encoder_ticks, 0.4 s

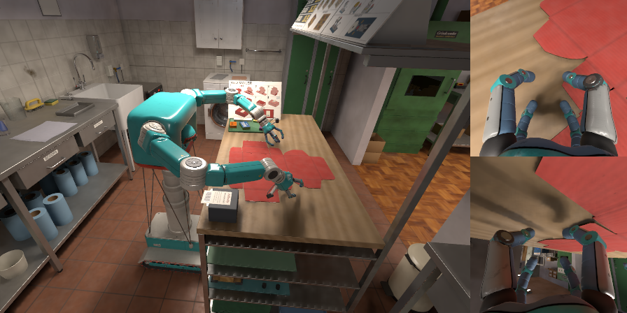R joints 72 61 -69 75 96 -38 -61, 677 -288 44, 59 41 -69, -8 88 46, 60, tips 0 -37 123, 37 0 123, 0 36 123, -37 0 123. L joints 75 54 -72 94 -124 47 -7, 637 172 40, 65 -30 -70, 9 -89 45, 60, tips 0 37 123, 36 0 123, 0 -36 123, -36 0 123. Torso joints 373. Base. Camera 479 -1111 688, -7 85 -52, 100 10 3
2864,2745,1266,2904,3146,1616,1356,60,0,-37,123,37,0,123,0,36,123,-37,0,123,2904,2663,1230,3119,642,2582,1973,60,0,37,123,36,0,123,0,-36,123,-36,0,123,373,0,0,2048

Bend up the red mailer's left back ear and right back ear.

2852,2729,1266,2883,3143,1623,1340,60,0,-37,123,37,0,123,0,37,123,-36,0,123,2891,2651,1224,3104,622,2572,1973,60,0,37,123,36,0,123,0,-37,123,-37,0,124,373,0,0,2048
